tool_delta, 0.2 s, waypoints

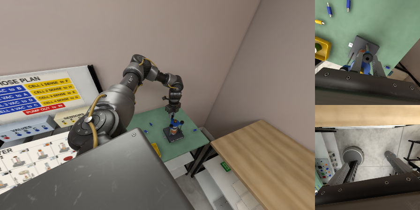R 571 313 -269, 0 100 0, 56 0 -83, 110. L 111 602 565, 0 100 0, 82 0 57, 27. Head 56 41. Camera 1633, 0 65 76, 100 0 0

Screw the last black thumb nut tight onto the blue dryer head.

R500501500500500500500 L499499500500500504515
